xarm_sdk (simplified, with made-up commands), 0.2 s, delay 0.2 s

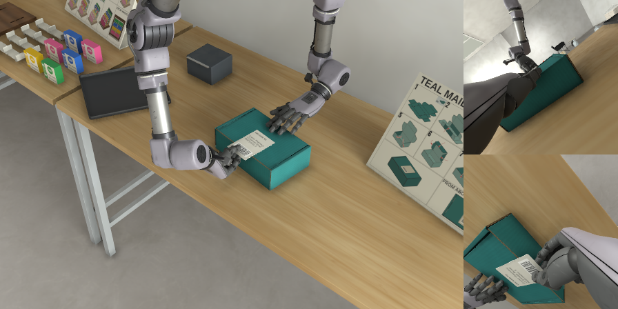R -49 -114 898, -49 87 -9, 5 -8 -100, 10, tips 15 35 125, 22 60 125, 5 60 125, -11 40 66, -27 37 59. L -120 100 845, 11 -39 -92, -25 88 -40, 29, tips 56 -104 74, 30 -142 98, 5 -152 103, -20 -144 98, -44 -122 86. Base. Camera 963 -627 1915, -67 33 -67, 44 90 0
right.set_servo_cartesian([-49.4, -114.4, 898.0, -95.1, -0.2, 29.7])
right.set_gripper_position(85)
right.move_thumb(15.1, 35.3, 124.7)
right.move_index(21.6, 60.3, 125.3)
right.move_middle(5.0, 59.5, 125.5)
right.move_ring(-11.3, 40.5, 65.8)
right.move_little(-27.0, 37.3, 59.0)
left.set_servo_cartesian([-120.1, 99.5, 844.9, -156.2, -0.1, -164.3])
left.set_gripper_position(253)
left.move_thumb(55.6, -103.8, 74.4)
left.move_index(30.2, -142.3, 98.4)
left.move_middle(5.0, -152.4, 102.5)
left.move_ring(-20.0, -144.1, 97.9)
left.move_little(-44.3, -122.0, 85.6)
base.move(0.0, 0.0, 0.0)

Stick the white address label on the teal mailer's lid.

right.set_servo_cartesian([-48.1, -113.2, 898.3, -95.1, -0.2, 29.7])
right.set_gripper_position(0)
right.move_thumb(15.1, 43.0, 124.7)
right.move_index(21.4, 52.6, 125.3)
right.move_middle(5.0, 51.6, 125.5)
right.move_ring(-11.5, 40.5, 65.1)
right.move_little(-27.4, 37.3, 58.5)
left.set_servo_cartesian([-120.2, 100.4, 840.8, -157.9, 0.0, -164.4])
left.set_gripper_position(230)
left.move_thumb(55.7, -103.6, 74.2)
left.move_index(30.2, -140.3, 98.8)
left.move_middle(5.0, -148.4, 106.9)
left.move_ring(-20.1, -143.2, 99.4)
left.move_little(-44.1, -121.3, 84.9)
base.move(0.0, 0.1, 0.0)
